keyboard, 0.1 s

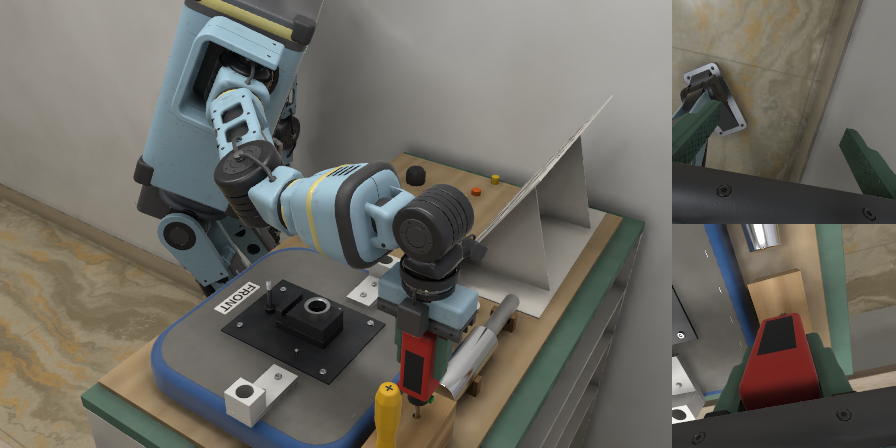R 108 623 652, 0 100 0, 82 0 -57, 42. L -213 1308 1720, -4 100 9, 56 -6 83, 110. Base. Camera 1648, 0 54 84, 100 0 0

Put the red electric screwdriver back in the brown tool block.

R> f1 x10
